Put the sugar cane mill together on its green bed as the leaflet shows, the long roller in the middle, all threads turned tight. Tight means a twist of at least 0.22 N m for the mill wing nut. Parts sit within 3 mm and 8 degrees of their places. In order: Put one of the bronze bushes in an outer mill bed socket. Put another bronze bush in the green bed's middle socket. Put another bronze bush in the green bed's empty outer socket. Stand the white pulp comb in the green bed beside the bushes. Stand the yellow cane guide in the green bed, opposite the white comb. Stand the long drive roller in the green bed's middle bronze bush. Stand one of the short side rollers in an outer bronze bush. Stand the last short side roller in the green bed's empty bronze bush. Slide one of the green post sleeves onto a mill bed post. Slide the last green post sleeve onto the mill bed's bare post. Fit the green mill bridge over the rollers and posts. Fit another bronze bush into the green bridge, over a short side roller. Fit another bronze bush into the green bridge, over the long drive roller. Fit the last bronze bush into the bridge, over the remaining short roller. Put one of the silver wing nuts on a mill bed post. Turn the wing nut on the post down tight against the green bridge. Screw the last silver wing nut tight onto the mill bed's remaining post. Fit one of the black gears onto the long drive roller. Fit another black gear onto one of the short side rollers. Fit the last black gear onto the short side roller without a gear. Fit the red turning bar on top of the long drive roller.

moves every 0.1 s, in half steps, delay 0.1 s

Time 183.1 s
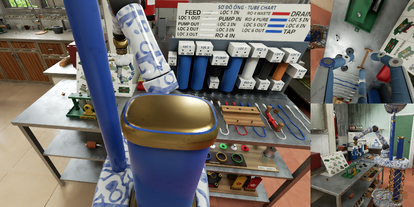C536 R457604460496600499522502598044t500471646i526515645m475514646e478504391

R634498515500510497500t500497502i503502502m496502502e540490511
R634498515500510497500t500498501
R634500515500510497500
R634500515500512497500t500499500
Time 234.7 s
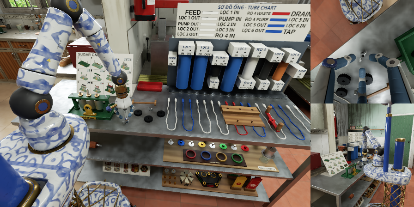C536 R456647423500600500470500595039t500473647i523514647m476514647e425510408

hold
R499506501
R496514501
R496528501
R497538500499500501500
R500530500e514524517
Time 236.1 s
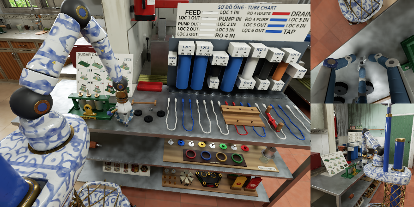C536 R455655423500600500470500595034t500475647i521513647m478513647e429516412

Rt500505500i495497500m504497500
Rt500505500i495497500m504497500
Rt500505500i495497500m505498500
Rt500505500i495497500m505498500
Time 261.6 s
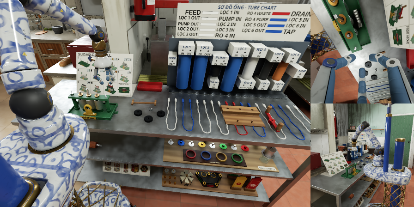C536 R432605453500600500582500557038t500473647i524514647m477513646e389500399

R620514501500482500500
R619522499499482499500
R617532498500482497500e567544549
R612546498501484499500e570550546
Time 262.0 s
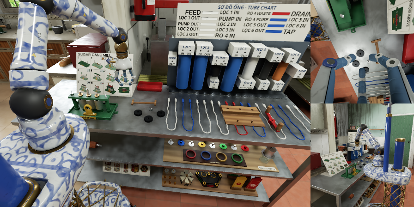C536 R459608453500600499574501567038t500473647i524514647m477513646e403506409

R606560501501484499500
R595578501501484499500
R578594501501486499500
R555602501503488497500
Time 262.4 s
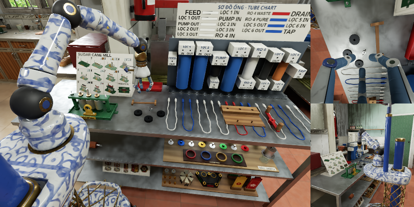C536 R482621453499600499565501576038t500473647i524514647m477513646e420519419

R533598501503490497500
R516580501501494499500
R504560501501496499500
R499534501
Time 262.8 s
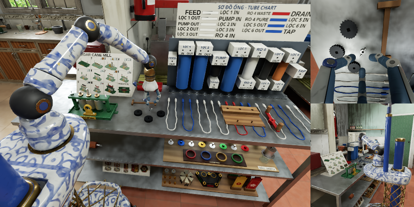C536 R491641453500600499559501581038t500473647i524514647m477513646e432532424

R497516500
hold
hold
hold
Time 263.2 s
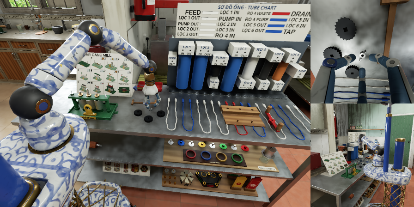C536 R491646454500600500558500581038t500473647i524514647m477513646e433535425

hold
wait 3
R501506501
R501516501
R500530500e503522511
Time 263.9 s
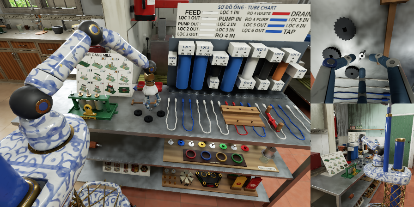C536 R491647454500600500558500581038t500473647i524514647m477513646e433535425

R497540500
R499534501
R500520500
hold
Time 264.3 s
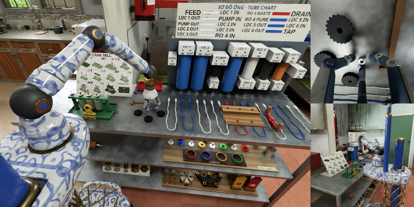C536 R491654454500600500559500581038t500473647i524514647m477513646e434540427

hold
hold
Rt500505500i496497500m504498500
hold
Rt500505500i496497500m504498500
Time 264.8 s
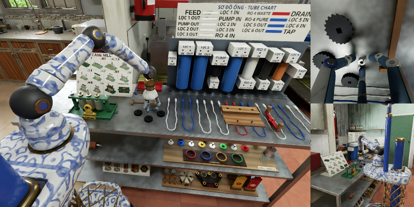C536 R491655454500600500559500581034t500475647i522513647m478512646e434540427

Rt500505500i495498500m504498500
Rt500505500i495498500m504498500
Rt500505500i495498500m504498500
Rt500505500i496497500m504498500
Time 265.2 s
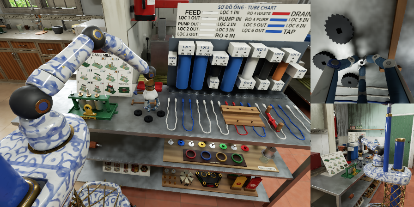C536 R491655454500600500559500581023t500482647i517510647m483510646e434540427

Rt500505500i496497500m504498500
Rt500501500i496497500m504497500
Ri500500499m505497500
Rt500500499i500500499
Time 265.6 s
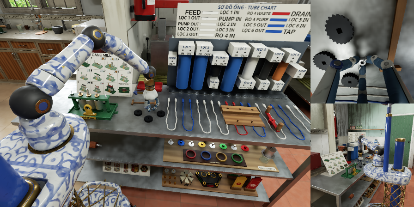C536 R491654454500600500559500581016t500484647i514508647m487508647e434540427

Rt500506498i494497498m504497498
R500502500t500511495i488492494m508494494
R500502500t500515493i482489490m514491490
R500496500t500515493i483488490
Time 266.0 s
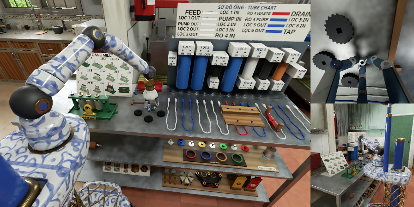C536 R491655454500600500558500581013t500485647i513508647m489507646e434540427

R500486500
R500478500t500512495i487490492m511494494
R500476500t500510495i489491493m509496495
R500482500i489490493
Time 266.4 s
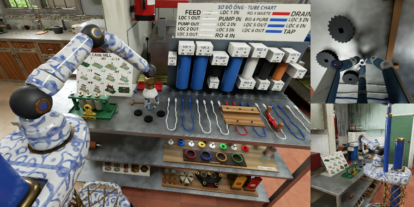C536 R491651454500600500559499581012t500485647i512508647m489506646e434538426

hold
hold
hold
R500496500500498500500
R500490500500496500500
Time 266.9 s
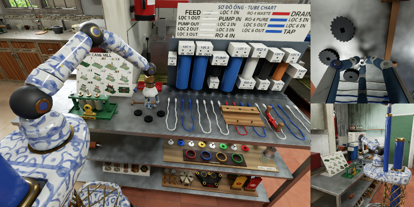C536 R491650454500600500558500581013t500485647i512508647m489507646e433537426

R500478500500488500500
R499464499500480500500
R494450497500468500500i490489493
R490436499499456499500
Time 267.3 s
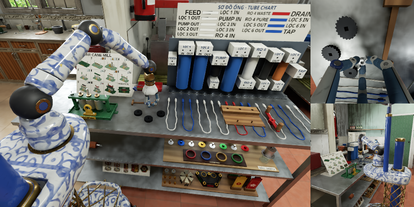C536 R491645454500600500551499586013t500485647i512508647m489507646e432534425

R484430499499446499500t500511495i489488492
R479430499497438500500t500513494i487488491m510494494
R472434497497432500500t500514493i485487490m512493493
R466440497497432497500t500515493i484487489e470452470
